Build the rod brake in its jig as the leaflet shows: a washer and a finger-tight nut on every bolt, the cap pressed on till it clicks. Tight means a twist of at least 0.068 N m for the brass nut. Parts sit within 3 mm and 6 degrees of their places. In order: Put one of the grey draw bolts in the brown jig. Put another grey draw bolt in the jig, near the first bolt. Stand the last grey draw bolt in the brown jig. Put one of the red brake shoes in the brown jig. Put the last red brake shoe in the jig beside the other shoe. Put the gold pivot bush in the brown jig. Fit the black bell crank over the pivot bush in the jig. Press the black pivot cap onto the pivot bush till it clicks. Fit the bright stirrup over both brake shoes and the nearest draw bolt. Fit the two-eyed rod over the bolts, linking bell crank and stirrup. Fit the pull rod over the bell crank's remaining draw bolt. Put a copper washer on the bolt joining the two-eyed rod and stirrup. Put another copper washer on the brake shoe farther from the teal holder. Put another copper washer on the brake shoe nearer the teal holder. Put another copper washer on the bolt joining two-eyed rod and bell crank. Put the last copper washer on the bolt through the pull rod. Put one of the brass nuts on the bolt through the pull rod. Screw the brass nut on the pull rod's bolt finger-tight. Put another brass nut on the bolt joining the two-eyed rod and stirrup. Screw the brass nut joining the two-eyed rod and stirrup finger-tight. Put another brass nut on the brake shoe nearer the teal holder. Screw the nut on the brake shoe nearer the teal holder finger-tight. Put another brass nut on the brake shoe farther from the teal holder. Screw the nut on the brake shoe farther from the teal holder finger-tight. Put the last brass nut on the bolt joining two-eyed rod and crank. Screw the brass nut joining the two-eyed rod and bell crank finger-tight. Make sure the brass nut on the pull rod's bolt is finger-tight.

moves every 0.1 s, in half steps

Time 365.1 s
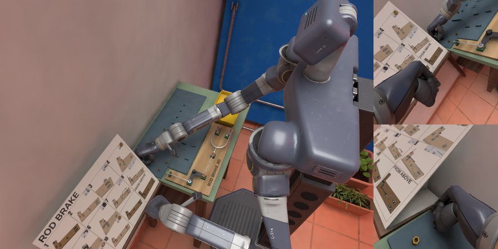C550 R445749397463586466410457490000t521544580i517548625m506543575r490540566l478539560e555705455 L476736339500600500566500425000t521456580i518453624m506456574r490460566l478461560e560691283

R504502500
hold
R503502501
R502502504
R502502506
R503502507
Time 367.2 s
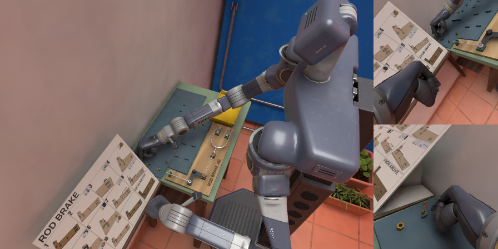C550 R446749406463586466410457490000t521544580i518547624m506543575r490540566l478539560e557704463 L476736339500600500566500425000t521456580i518453624m506456574r490460566l478461560e560691283

R511500526
R514500522
R514500522
R515500524i500499500
R517500523
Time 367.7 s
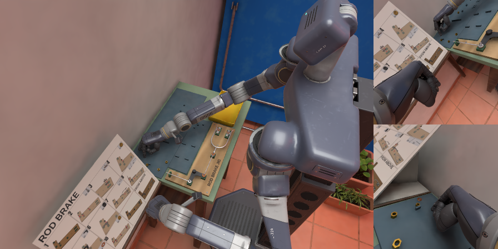C550 R450749413463586466410457490000t521544580i517546624m506543575r490540566l478539560e560703469 L476736339500600500566500425000t521456580i518453624m506456574r490460566l478461560e560691283

R518500521
R518500521i500501500
R518500521
R517500519i499502500
R516500517
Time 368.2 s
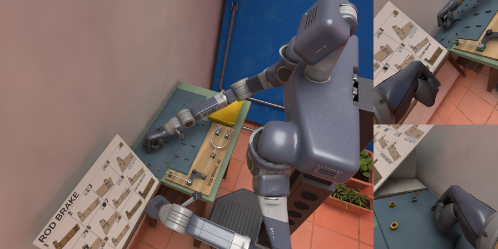C550 R454749419463586466410457490000t521544580i518546624m506543575r490540566l478539560e564702474 L476736339500600500566500425000t521456580i518453624m506456574r490460566l478461560e560691283

R511496511
R504494505
R502490499
R502486499502500499500i500502501
R502484499508502492500
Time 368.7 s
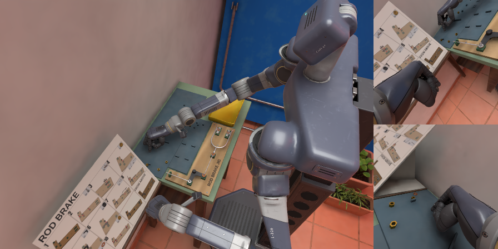C550 R455747420464587467410459489000t521544580i518546624m506543575r490540566l478539560e566702475 L476736339500600500566500425000t521456580i518453624m506456574r490460566l478461560e560691283

R503486497513506484500
R504486494515508480500
R504484498518510477500
R502482499520510476500e456478495
R503484497520508476500
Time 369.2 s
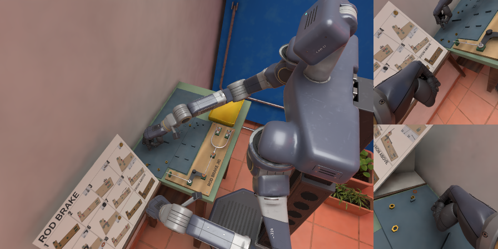C550 R455744419481597485402480492000t521544580i518548624m506543575r490540566l478539560e560701471 L476736339500600500566500425000t521456580i518453624m506456574r490460566l478461560e560691283

R503484497519508474500
R504484498518510475500
R504486498515508480500
R504490498513506484500
hold
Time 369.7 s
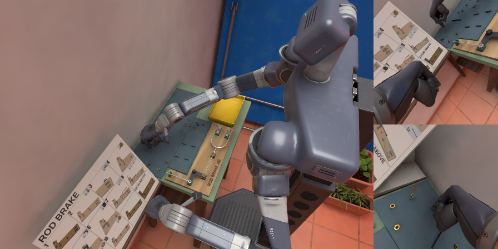C550 R456741419499600499400499497000t521544580i518548624m506543575r490540566l478539560e547694468 L476736339500600500566500425000t521456580i518453624m506456574r490460566l478461560e560691283

hold
hold
hold
hold
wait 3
R504500500
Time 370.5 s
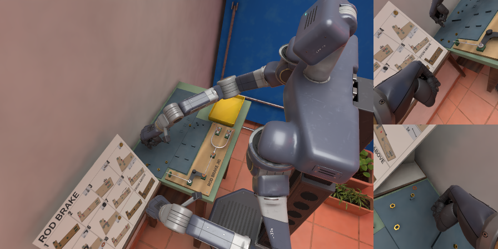C550 R456741419500600499400500497000t521544580i518548624m506543575r490540566l478539560e547693468 L476736339500600500566500425000t521456580i518453624m506456574r490460566l478461560e560691283

hold
hold
hold
R496500491496498506500
R491502480489494515500
R487504469482490525500
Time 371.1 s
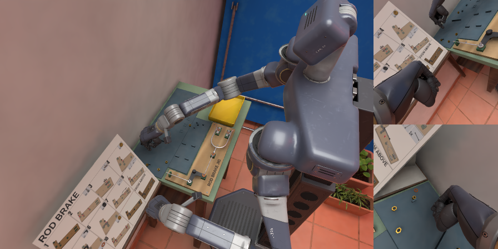C550 R455742416495600495400494495000t521544580i518548624m506543575r490540566l478539560e548695467 L476736339500600500566500425000t521456580i518453624m506456574r490460566l478461560e560691283

R481504460478490531500
R479506457475490533500
R479508457475488533500
R481510460478490529500
R484514463480492524500
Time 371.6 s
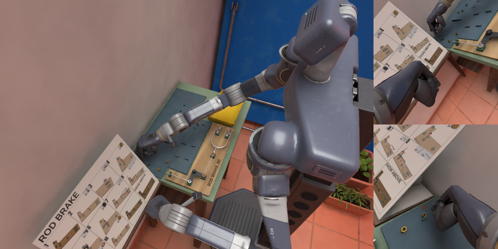C550 R448744404469591473407465490000t521544580i518548624m506543575r490540566l478539560e555702464 L476736339500600500566500425000t521456580i518453624m506456574r490460566l478461560e560691283

R488516472487494516500
R494514485
R499508494499500503500
hold
hold
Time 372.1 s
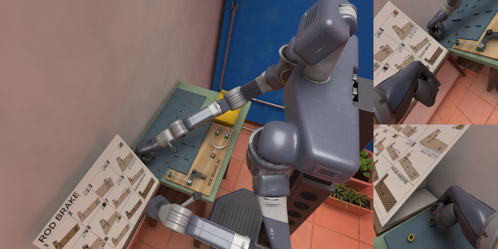C550 R446747400463587467410458490000t521544580i518548624m506543575r490540566l478539560e555704460 L476736339500600500566500425000t521456580i518453624m506456574r490460566l478461560e560691283

hold
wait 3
R502502499498500501500
R502508499
R502508499
R502506499
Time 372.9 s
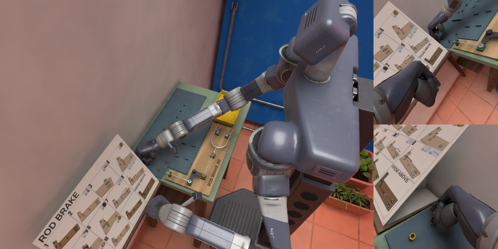C550 R446748399463587466410458490000t521544580i518548624m506543575r490540566l478539560e555704459 L476736339500600500566500425000t521456580i518453624m506456574r490460566l478461560e560691283

R503506501
R503504501
R503504501
hold
R503506503
Ri499500500
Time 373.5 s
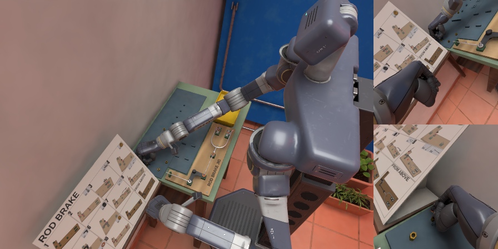C550 R446749399463586466410457490000t521544580i518548625m506543575r490540566l478539560e555704459 L476736339500600500566500425000t521456580i518453624m506456574r490460566l478461560e560691283

R502506506
R503506507
R502506510
R502504510
R505504511
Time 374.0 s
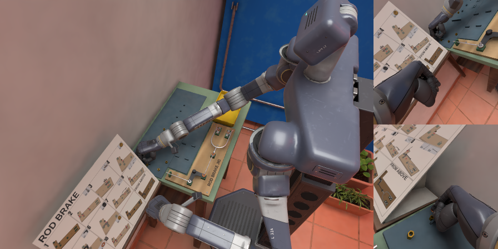C550 R446749400463586466410457490000t521544580i517549625m506543575r490540566l478539560e555704460 L476736339500600500566500425000t521456580i518453624m506456574r490460566l478461560e560691283

R505504511
R505506511
R504504514i500498499
R504504514
R504506514
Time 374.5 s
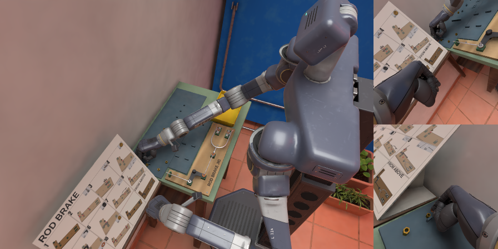C550 R446749403463586466410457490000t521544580i517549625m506543575r490540566l478539560e555703462 L476736339500600500566500425000t521456580i518453624m506456574r490460566l478461560e560691283

R506506513i500497499
R506506513i500496499
R504506514i501495498
R504506514i500496499
R504506514
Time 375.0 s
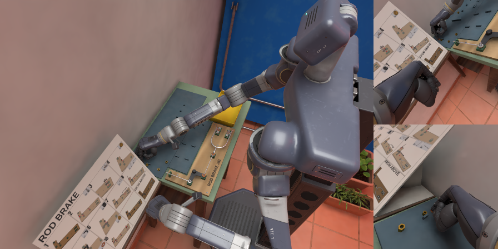C550 R446749406462586466410457490000t521544580i517548624m506543575r490540566l478539560e556702464 L476736339500600500566500425000t521456580i518453624m506456574r490460566l478461560e560691283

R504506509i500496499
Ri500497499
R503506503i500498499
hold
hold
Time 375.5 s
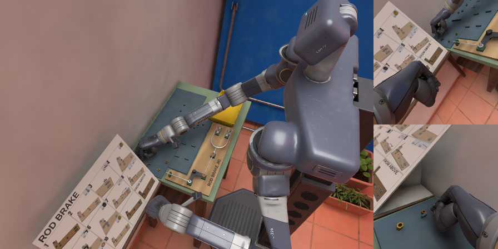C550 R447749407463586466410457490000t521544580i518546624m506543575r490540566l478539560e556702465 L476736339500600500566500425000t521456580i518453624m506456574r490460566l478461560e560691283

hold
hold
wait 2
Ri500501500
hold
R503504503
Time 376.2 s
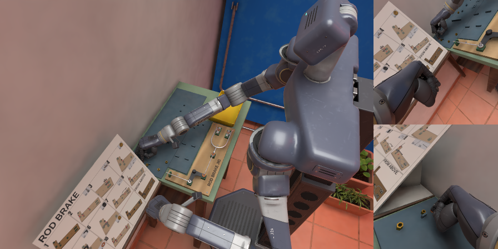C550 R447749407463586466410457490000t521544580i518545624m506543575r490540566l478539560e556702465 L476736339500600500566500425000t521456580i518453624m506456574r490460566l478461560e560691283

R504504505
R505504507i499501501
R508504508
R508506509i499502501
R507506510
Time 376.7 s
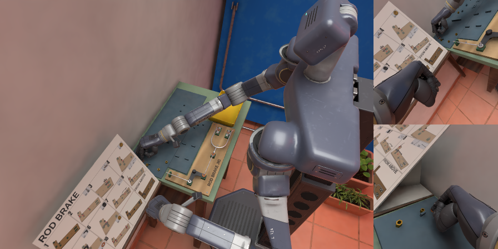C550 R447749408463586466410457490000t521544580i517548625m506543575r490540566l478539560e557702466 L476735339500600500566500425000t521456580i518453624m506456574r490460566l478461560e560691283

R507506512
R508504514
R508504514
R508504514
R508504514
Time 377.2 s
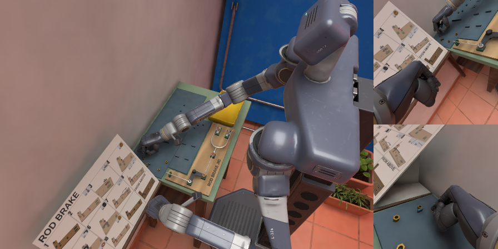C550 R449749411463586466410457490000t521544580i517549625m506543575r490540566l478539560e558702469 L476736339500600500566500425000t521456580i518453624m506456574r490460566l478461560e560691283

R508504514
R508504514
R509504516i500499499
R510504513
R510504513
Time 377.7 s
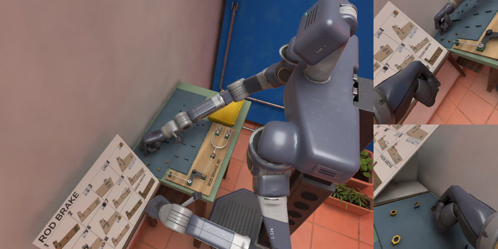C550 R450749414463586466410457490000t521544580i517547624m506543575r490540566l478539560e560701471 L476736339500600500566500425000t521456580i518453624m506456574r490460566l478461560e560691283

R510504513i500499500
R508504514
R507506512i499501500
R507506512
R506504508
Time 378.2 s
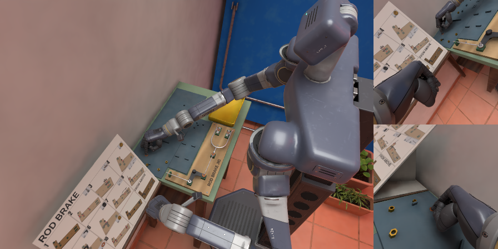C550 R452749417463586466410457490000t521544580i517549625m506543575r490540566l478539560e561700474 L476735339500600500566500425000t521456580i518453624m506456574r490460566l478461560e560691283

R504502505i499501500
R503500501i499501500
R502496499i499501500e493490505
R504492498i499502501e494490507
R503486501i500496499e498494505
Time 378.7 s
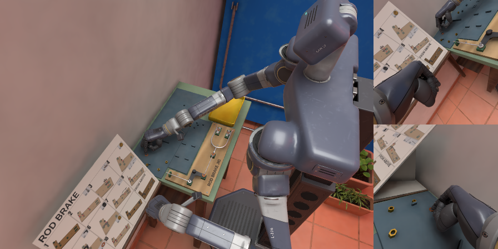C550 R452748417463587466410458490000t521544580i516552626m506543575r490540566l478539560e561699475 L476736339500600500566500425000t521456580i518453624m506456574r490460566l478461560e560691283

R503486501504502494500i500497499
R504486498510504487500
R504486494514506483500
R502484495519508479500i500499500
R503484497521510473500i500498500
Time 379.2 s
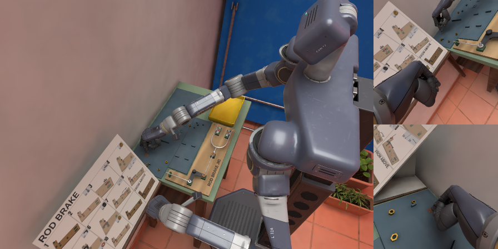C550 R452745417476595479404473491000t521544580i517548625m506543575r490540566l478539560e557697474 L476736339500600500566500425000t521456580i518453624m506456574r490460566l478461560e560691283

R503482497521510473500i500499500
R503484497521510473500
R503484497519510474500i500501500
R503486497517508478500
R504490498513506484500
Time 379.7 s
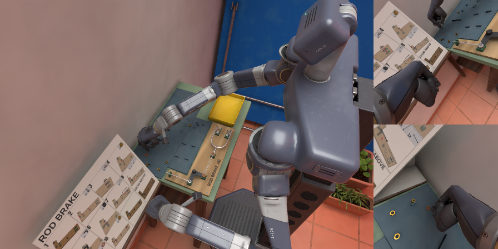C550 R453741416497600498400497497000t521544580i518545624m506543575r490540566l478539560e543688469 L476736339500600500566500425000t521456580i518453624m506456574r490460566l478461560e560691283

R504494500507502491500
Ri500502501
R503498501
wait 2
Rt500500501i499502501
Rt500501510i498512503
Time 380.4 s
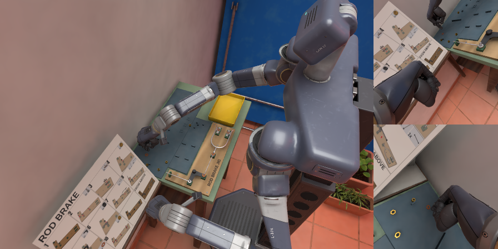C550 R454741416500600500400500497000t521544580i518547624m506543575r490540566l478539560e541687468 L476736339500600500566500425000t521456580i518453624m506456574r490460566l478461560e560691283

Rt498488533i497532504
Rt495462542i497548501
Rt495449532i499546497l501500500
Rt496456512i500532495
Rt499475500
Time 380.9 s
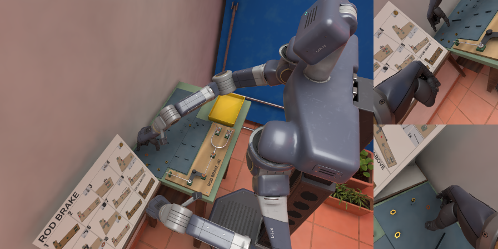C550 R454741416500600500400500497058t515498625i515599626m506543575r490540566l479539560e541687468 L476736339500600500566500425000t521456580i518453624m506456574r490460566l478461560e560691283

Rt500490498
Rt500496499
hold
R500500500t500508501i500494501
R490502498500494504500t500512501i500488501
R483506496500492504500t500511501i500488501
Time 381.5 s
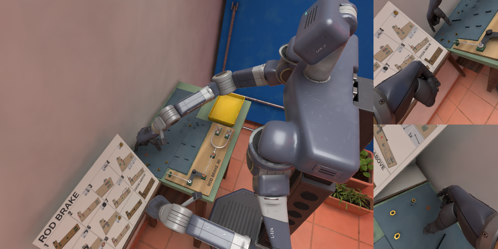C550 R452741416499600500400499495061t515495624i515598625m506543575r490540566l479539560e541687467 L476736339500600500566500425000t521456580i518453624m506456574r490460566l478461560e560691283

R486512497499494503500t500510498i500487493e491494493
R493514499t500511492i500487486e493496494
R500508500t500513484i501488483
R503502501501500502500t500510485i501490489
Rt501511489i502490495
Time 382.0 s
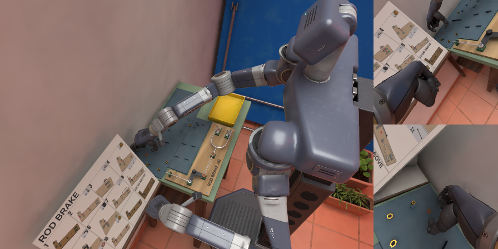C550 R450744415498600500400498492032t516514611i516577609m506543575r490540566l479539560e540686466 L476736339500600500566500425000t521456580i518453624m506456574r490460566l478461560e560691283

Rt501512495i501490499
Rt501510498i501495499
Rt500503500i500496500
Rt500499500
hold
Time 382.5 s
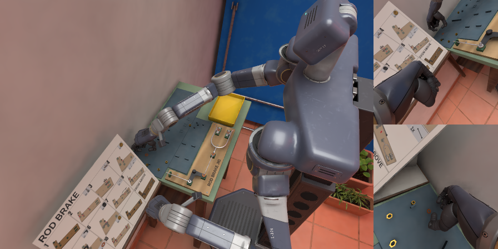C550 R450744415497600500400497493017t517524607i517568608m506543575r490540566l479539560e540686466 L476736339500600500566500425000t521456580i518453624m506456574r490460566l478461560e560691283

Rt500502500i500499500
hold
Rt500502499i500497499m500500499r500500499l500500499
Rt501502500i500499500m500501500r499500500l501500500
Rt500502499i500498499m500500499l500500499
Rt501501500i500501500m500500501r500500501l500500501
Rt500501500
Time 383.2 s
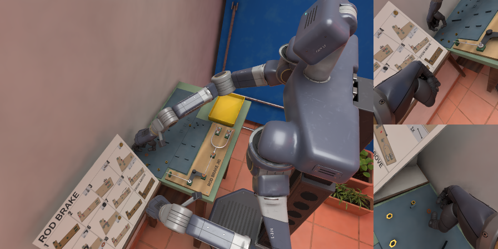C550 R450744415497600500400497493012t517527606i517566607m506543574r490540566l479539559e540686466 L476736339500600500566500425000t521456580i518453624m506456574r490460566l478461560e560691283

R502506499
R502520499
R504532500l500500499
R504536500499500498500
R504532498
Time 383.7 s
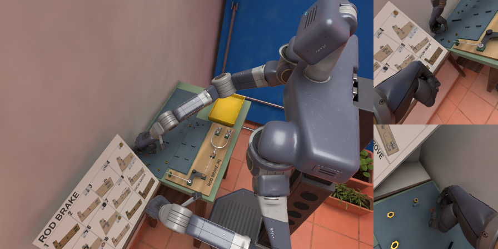C550 R450749415498600500400498493012t517528606i517567607m506543575r490540566l478539560e540688464 L476736339500600500566500425000t521456580i518453624m506456574r490460566l478461560e560691283

R502520499
R503512503
R503504501
hold
Ri500500501
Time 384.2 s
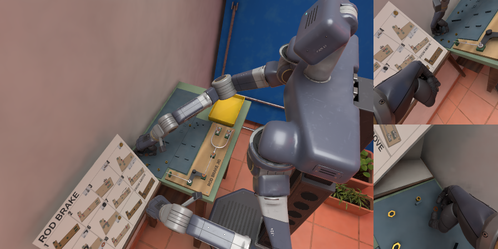C550 R450753415498600500400498493012t517528606i517567607m506543575r490540566l478539559e540689463 L476735339500600500566500425000t521456580i518453624m506456574r490460566l478461560e560691283

Rt500505501i500496501
hold
Ri500495500
Ri501495500
Ri501495500
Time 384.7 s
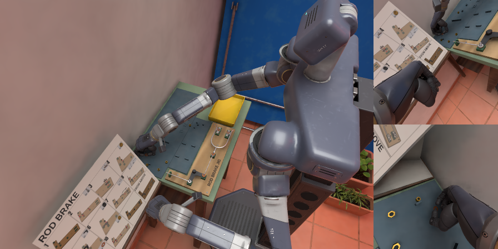C550 R450753415498600499400498493005t517532606i518562608m506543575r490540566l478539559e540689463 L476736339500600500566500425000t521456580i518453624m506456574r490460566l478461560e560691283

Rt501501500i501495500
Rt500502500i500495500
Rt500503500i500496500
Rt501500500i500499500m500500499
Rt501503498i501498498m500500498r500500498l501500499
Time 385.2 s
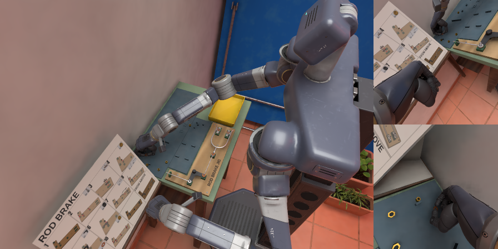C550 R450753415498600499400498492003t517533607i519558608m506543574r490540566l478539559e540689463 L476736339500600500566500425000t521456580i518453624m506456574r490460566l478461560e560691283

Rt501504497i501496497m500500497r500500497l501501497
R505500502m500500497
R503490501t500504498i500495498m500500497r500500497l501500497
R504474500m500500497r500500497l500500498
R508454499e496486517
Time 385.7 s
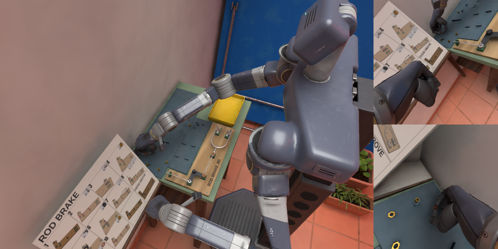C550 R450750415498600500400498493002t518533606i518558608m506543570r490540562l479540555e541688464 L476736339500600500566500425000t521456580i518453624m506456574r490460566l478461560e560691283

R524446490m500500497r500500497l500500498e501488522
R546446476e509498522
R574460464500498500500m500500497r500500497l500501498e522512521
R599480451e532526514
R612494446500498500500m500500497r500501498l500501498e537536506
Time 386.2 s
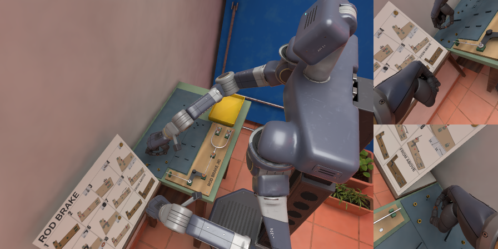C550 R468739405498600499400497492002t518533606i518558608m506543566r490540558l478541553e545690470 L476735339500600500566500425000t521456580i518453624m506456574r490460566l478461560e560691283

R617500443e536536498
R610502436499498498500e524532485
R595502422501496497500m500501499r499501499l500501499e506524469
R578502419e493518457
R562502426500498500500e489512455
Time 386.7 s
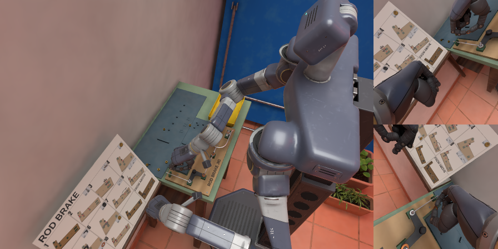C550 R494740386498600499401498489003t518533606i518558608m506544563r490541557l478542551e550698464 L476736339500600500566500425000t521456580i518453624m506456574r490460566l478461560e560691283

R546504445m500501499r500502499e491508465
R533506466
R521506482
hold
hold
hold
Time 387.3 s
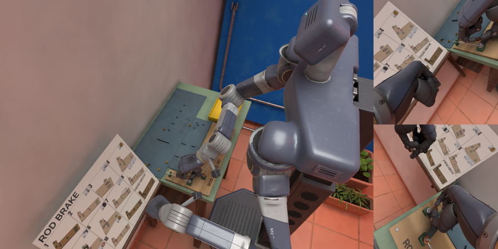C550 R499741379498600499401498489003t518533606i518558608m506545563r490543556l478542551e549700458 L476736339500600500566500425000t521456580i518453624m506456574r490460566l478461560e560691283

R503498501
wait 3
R506502498
R506504493499500498500
R508506492
R507506495497500499500
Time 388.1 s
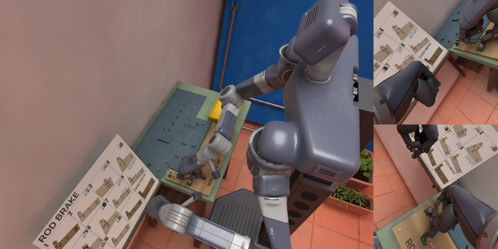C550 R500742378499600499401499489003t518533606i518558608m506545563r490543556l478542551e549700457 L476736339500600500566500425000t521456580i518453624m506456574r490460566l478461560e560691283

R506506498
R504506500
R503504501
R503506501t498504498i501494497
R502508499
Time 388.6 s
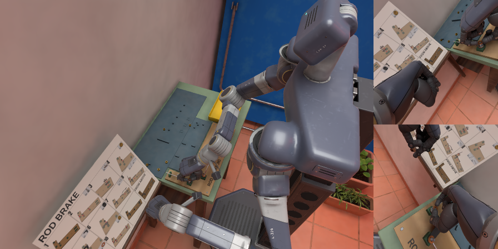C550 R501744378499600498401499489003t518533606i518558608m506545563r490543556l478542551e550701457 L476736339500600500566500425000t521456580i518453624m506456574r490460566l478461560e560691283

R503510501
R503510501
R503510501
R503506501
hold
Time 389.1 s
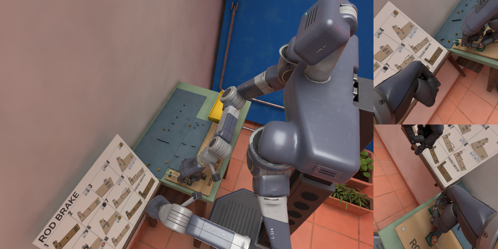C550 R501746377499600498401499489003t516533607i518558608m506545563r490543556l478542551e551702457 L476736339500600500566500425000t521456580i518453624m506456574r490460566l478461560e560691283

hold
Rt500502499i500497499
Rt500500501i500499500
Rt500498500i500502500
Rt500497500i500503500
Rt500495500i499505500
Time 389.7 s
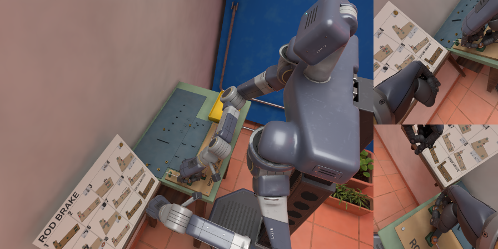C550 R501746378499600498401499489006t516531607i518560608m506545563r490543556l478542551e551702457 L476736339500600500566500425000t521456580i518453624m506456574r490460566l478461560e560691283

Rt500495501i499507500m500499504r500499504l500499503
Rt501497500m500499506
Rr500498507l501498506
Rm500500506l500499503
Rm500500506r500501503l500500503
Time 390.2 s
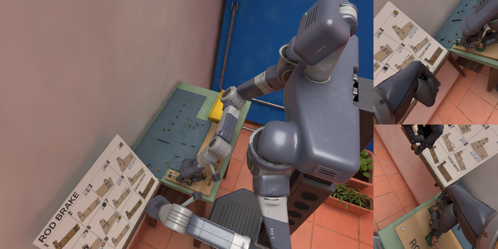C550 R501746377499600498401499489012t517528607i517566608m506544570r490541563l478540556e551702457 L476736339500600500566500425000t521456580i518453624m506456574r490460566l478461560e560691283

Rr500500502l500500502
Rr500500502
Rm500500501r500499503
Rr500499501l501500501
R503492501r500499501
R503482501
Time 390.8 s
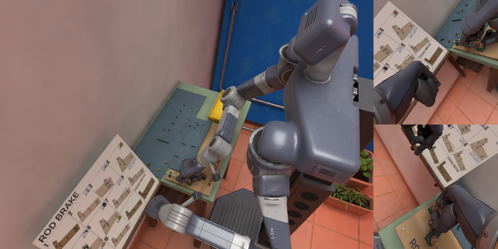C550 R501745377499600498401499489013t517528607i517567608m506544574r490540566l479540559e551702457 L476736339500600500566500425000t521456580i518453624m506456574r490460566l478461560e560691283

R503476501l500499501
R501472502
R501476502
R503488501e490492502
hold
